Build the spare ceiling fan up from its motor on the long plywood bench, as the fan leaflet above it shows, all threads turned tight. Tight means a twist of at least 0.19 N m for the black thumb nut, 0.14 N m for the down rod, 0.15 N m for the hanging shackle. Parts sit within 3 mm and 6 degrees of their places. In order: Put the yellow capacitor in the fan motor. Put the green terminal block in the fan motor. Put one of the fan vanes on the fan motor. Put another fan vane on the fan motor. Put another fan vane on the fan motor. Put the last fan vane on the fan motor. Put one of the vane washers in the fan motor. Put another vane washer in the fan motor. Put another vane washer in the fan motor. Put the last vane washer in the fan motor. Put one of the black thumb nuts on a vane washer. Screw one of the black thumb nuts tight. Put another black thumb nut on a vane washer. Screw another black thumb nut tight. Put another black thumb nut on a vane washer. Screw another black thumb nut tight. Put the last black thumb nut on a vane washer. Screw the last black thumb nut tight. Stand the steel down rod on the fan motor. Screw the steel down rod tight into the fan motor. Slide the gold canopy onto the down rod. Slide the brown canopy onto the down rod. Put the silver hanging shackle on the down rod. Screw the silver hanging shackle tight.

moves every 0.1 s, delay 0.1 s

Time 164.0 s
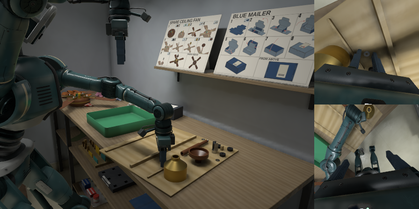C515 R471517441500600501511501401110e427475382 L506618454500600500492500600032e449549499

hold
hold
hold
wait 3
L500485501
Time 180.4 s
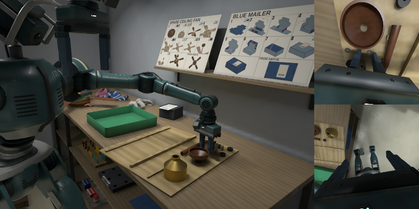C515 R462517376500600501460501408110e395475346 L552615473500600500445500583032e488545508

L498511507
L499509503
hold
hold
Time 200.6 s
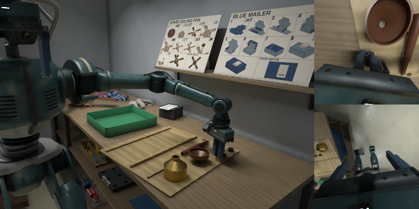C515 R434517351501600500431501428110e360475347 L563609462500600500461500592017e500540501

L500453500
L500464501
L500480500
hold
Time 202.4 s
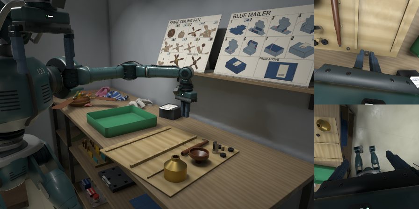C515 R437516384501600500452501412110e367475360 L533591524500600499439501579017e461536546

B493502513
B485506526
B474509545
B466510558
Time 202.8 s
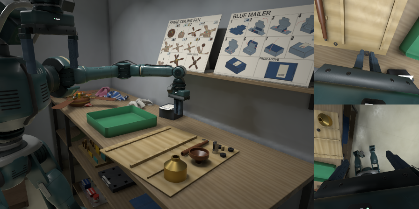C515 R438517393500600501458501409110e370475366 L523591540500600500433499574017e446536560

B462511563
B463510562
B469509554
B477507539
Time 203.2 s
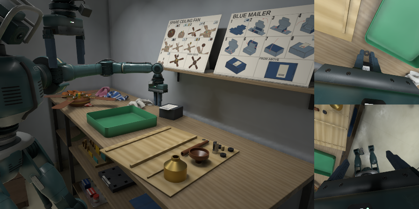C515 R436517417500600501474501404110e374475377 L496591576500600500422500562017e422536580

B488504521
B494503511
B492506519
B482513536
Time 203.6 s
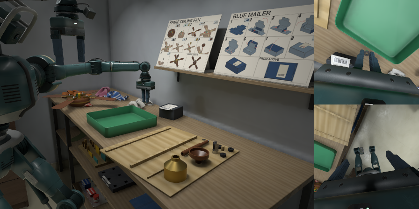C515 R434517428500600501482501402110e375475385 L481591592500600500417500556017e404536592

B472518552
B467522561
B467522563
B470519557
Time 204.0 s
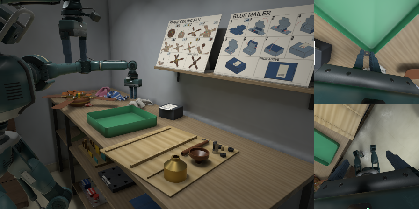C515 R429516454500600501498501400110e378475403 L450591623500600500409500542017e372536611

B477515544
B486509527
hold
hold
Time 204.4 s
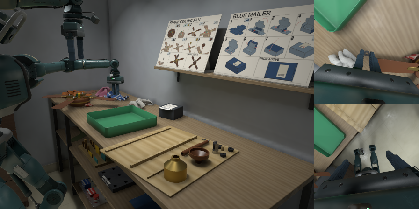C515 R423516471500600500509500400110e379475413 L424591642501600499405501531017e353536619

hold
hold
hold
hold
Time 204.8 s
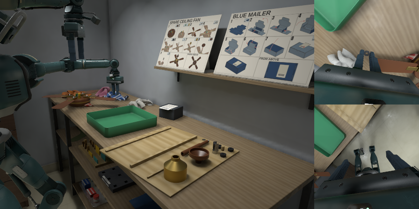C515 R424517470500600501509501400110e379475412 L425591641500600500405500532017e354536619

hold
hold
L484499507500492500500
L466499515500483500500
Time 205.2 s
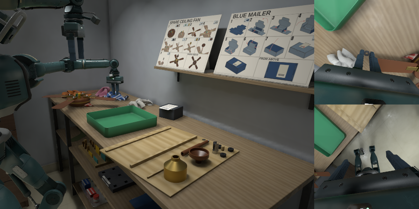C515 R424517470500600501509501400110e379475412 L423591642500600500404500527017e351536620

L451498522500476500500
L444499524500472500500
L441499525500470500500
L441498525499471500500
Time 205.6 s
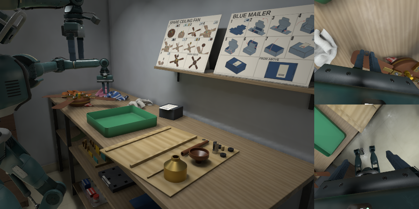C515 R424517470500600501509501400110e379475412 L400590651501600500401501488017e331537623

L441498525499471501500
L441498526500470501500
L441498526500470500500e461504493
L441499525500471500500e464506491
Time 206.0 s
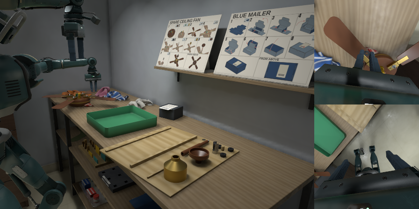C515 R424517470500600501509501400110e379475412 L375589662500600500415500447017e312538622

L441499525500471500500e467506491
L442499525500470500500
L441499525500470501500
L442499525500471501500
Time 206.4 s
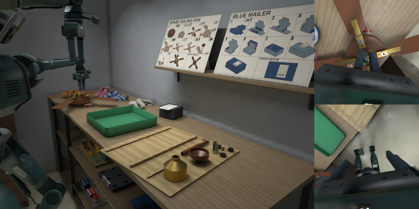C515 R424517470500600501509501400110e379475412 L350589673500600500446500416017e299540618

L447501523500474500500
L454503519500477500500
L465506515500482500500
L475509511500487501500
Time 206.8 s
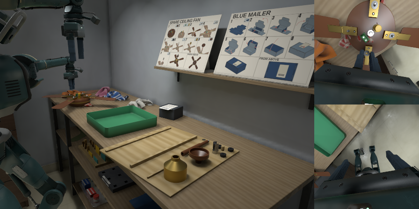C515 R424517470500600501509501400110e379475412 L332589680500600500475500403017e295540616

L486510506500493501500
L495509503
L500505501
L501502500
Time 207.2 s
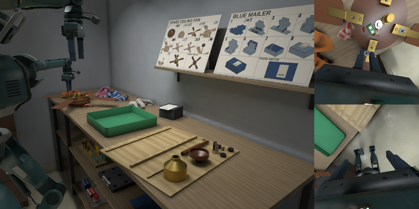C515 R424517470500600501509501400110e379475412 L327593683500600500483500401017e294540616

hold
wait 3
L501500499
hold
hold
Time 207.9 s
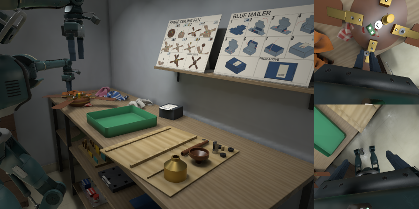C515 R424517470500600501509501400110e379475412 L327593682500600500483500401017e294540616

hold
L502497493e494504496
L503495486
L502498488
L500504495
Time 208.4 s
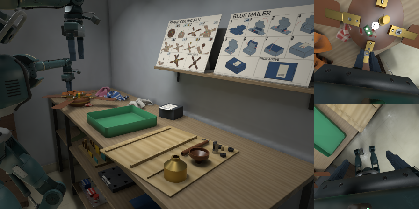C515 R424517470500600501509501400110e379475412 L328592679500600500483500401017e291541614

hold
L500502500
hold
hold
L500507500
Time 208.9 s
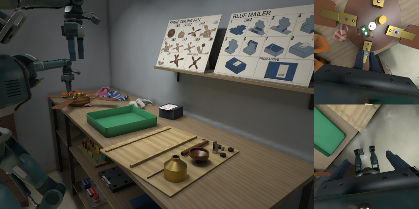C515 R424517470500600501509501400110e379475412 L328594678500600500483500401017e291542614

L500513500
L500514500
L500511501
L500509501
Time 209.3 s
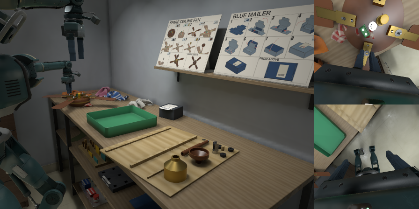C515 R424517470500600501509501400110e379475412 L328598678500600500483499401017e291542614

L500508500
L500505500
hold
hold
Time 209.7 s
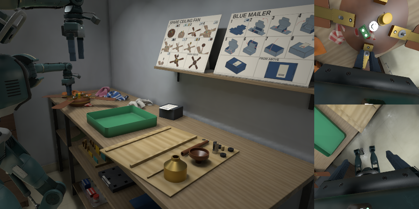C515 R424517470500600501509501400110e379475412 L328601678500600500483500401017e291543614

hold
L500500500500500500510
L500500500500500500509
hold
hold
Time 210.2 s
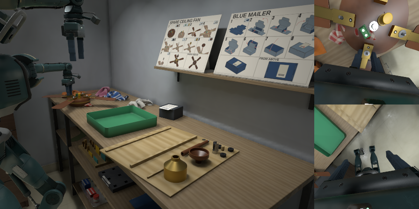C515 R424517470500600501509501400110e379475412 L328601678500600500483500401026e291543614

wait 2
L500486500
L499473499
L495474496
L489484492
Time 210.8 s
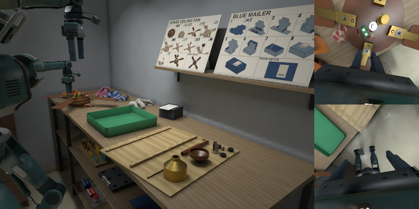C515 R424517470500600501509501400110e379475412 L328594678500600500483500401026e290541613

L477492484
L466497476
L466500475
L474500480500500500500e477505481
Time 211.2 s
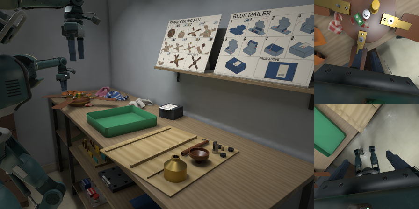C515 R424517470500600501509501400110e379475412 L317591670500600500483500401026e278541605

L486500490
L495500497
hold
hold
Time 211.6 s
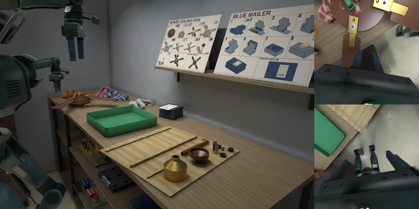C515 R424517470500600501509501400110e379475412 L312591666500600500483500401026e275543602

B502498495
B508494482
B516489464
L502499499 B524484449
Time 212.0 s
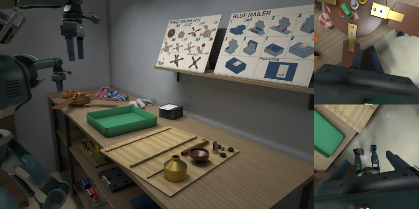C515 R425516466500600501505501400110e378475410 L320591665500600500480500402026e278542602

B528480439
B528479437
B526481442
B521485454
